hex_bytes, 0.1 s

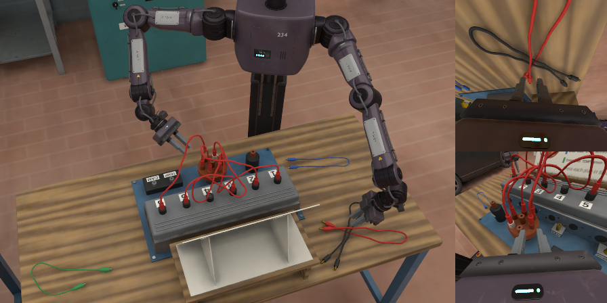R -152 1439 1257, 74 49 -46, -53 1 -85, 23. L 475 1518 982, -50 87 3, -6 0 -100, 23. Base. Camera 1590, 1 76 65, 100 -1 0

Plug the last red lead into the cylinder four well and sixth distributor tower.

7FD8037FE800800800CAF83F7FB8187DE8027C1D7C800800800
